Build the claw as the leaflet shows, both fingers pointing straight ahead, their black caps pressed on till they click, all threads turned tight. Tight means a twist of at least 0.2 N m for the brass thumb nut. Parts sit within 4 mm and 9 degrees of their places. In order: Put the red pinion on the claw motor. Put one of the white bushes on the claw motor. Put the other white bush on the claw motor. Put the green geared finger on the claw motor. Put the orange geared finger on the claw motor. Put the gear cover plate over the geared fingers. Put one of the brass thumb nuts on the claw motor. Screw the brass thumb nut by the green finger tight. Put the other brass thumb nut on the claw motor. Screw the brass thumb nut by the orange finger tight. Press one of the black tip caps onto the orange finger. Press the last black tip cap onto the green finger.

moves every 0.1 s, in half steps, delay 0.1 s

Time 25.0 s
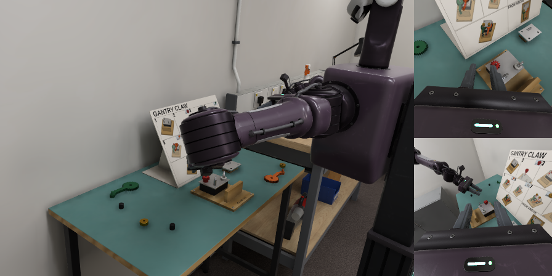C520 R559587569418528451455520587040e689563573 L497624503479566572596500528028e512549382

R469582591515556487500 L412500434504482502500
R472582591514556486500 L425500442501484502500
R474580590510556483500 L445498458501488502500e522502483
R475582592509558482500 L464498471500492500500e515504490
R478582592509558482500 L483498485500496500500e507504496
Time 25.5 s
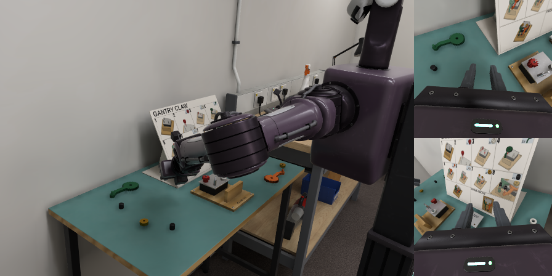C520 R551610595410544501507512599040e686571572 L479624490469564570592500540028e520549374

R479580591507556481500
R480580588504556481500 L502500499
R480578586502556482500
R484572576500552483500
R488560564499546484500
